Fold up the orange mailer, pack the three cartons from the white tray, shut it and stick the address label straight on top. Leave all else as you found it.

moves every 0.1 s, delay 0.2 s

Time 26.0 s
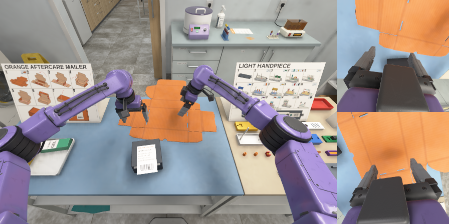C549 R517647377465593506518500598094e582593302 L465639350509600499600491497094e401592292 E500549

R486524505 L501517492500498500500e498511496
R494519502501502502500 L501516492
R498514501 L500516493500499501500
R500512500 L500515493500499501500
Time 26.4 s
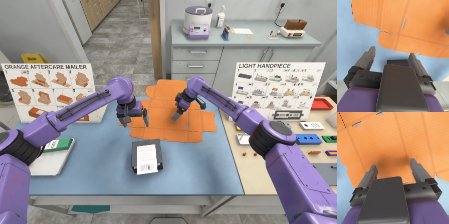C549 R511657379459591509523500597094e576598302 L465645348509600500600491498094e400595290 E500549

R500510500 L501514494
R500509500 L500513494
R500507500 L500512495
R500507499500499500500 L500511495500499501500
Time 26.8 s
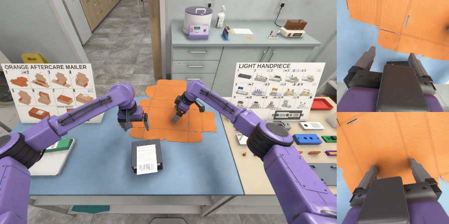C549 R511661379459591510524500597094e575600302 L465650346508600500600492499094e399597289 E500549

R499507495500495500500 L500511496
R498507491500490500500 L501511497
R497507487500487499500 L500510497
R497507485500485499500e499507498 L501508497e498507498
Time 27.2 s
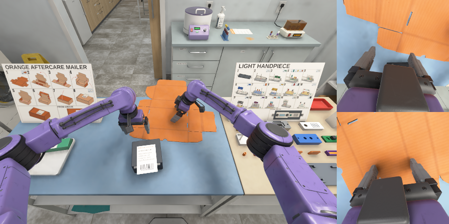C549 R511661379458590510522500598093e575600302 L465653345507600500600493500094e399599289 E500549

R497507484500484499500 L500507497500499500500
R497508485500484499500 L500506498
R498509488 L500505499
R499511493
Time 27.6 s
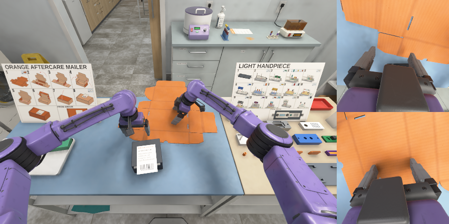C549 R510661375457590502505500600093e575601302 L465656343507600500600493501094e398600288 E500549

R500513496500497500500
R500515497
hold
hold
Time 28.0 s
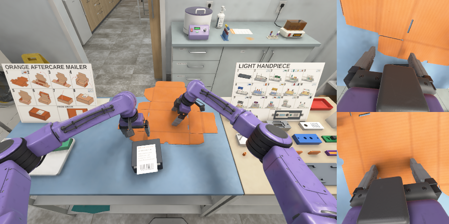C549 R509661374457590500500500600093e575602302 L465657343507600500600493501094e398601288 E500549

hold
hold
hold
L500501503
L500501504
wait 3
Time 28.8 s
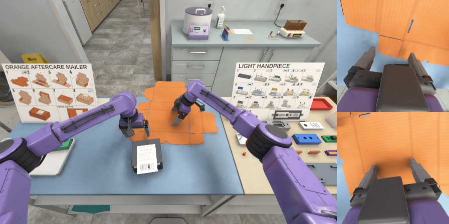C549 R509661374457590500500500600093e575602302 L465657344507600500600493501094e398601289 E500549

L499505507500503500500
L498509511500506500500
L499512511500506500500
L500513508
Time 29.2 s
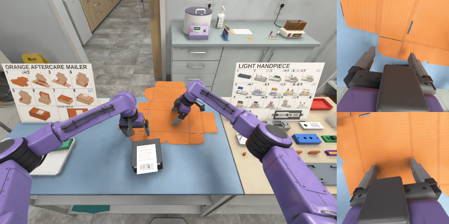C549 R509661374457590500500500600093e575602302 L465657345507600500600493500094e399601289 E500549

L501512504
L502510502
L503508501
L505507501
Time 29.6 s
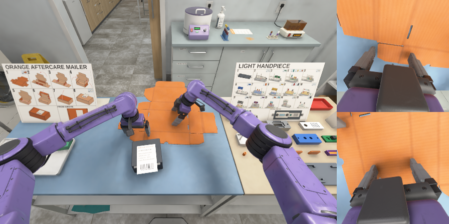C549 R509661374457590500500500600093e575602302 L465661347507600500600493495094e400602289 E500549

L507505501
L509504501e506505502
L511503501
L510501501
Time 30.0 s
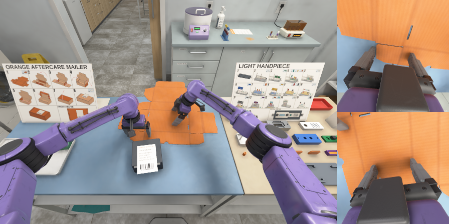C549 R510661374457590500500500600093e575602302 L466662347506600500600495496094e401603290 E500549

L510497501
L510493501
L510489502
L511487502
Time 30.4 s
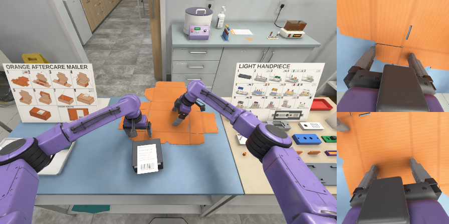C549 R510661374458591500499500600093e575602302 L467662346505600500600495496094e403603291 E500549

L512482502
L514479502e503494504
L519475502e506493506
L525473502
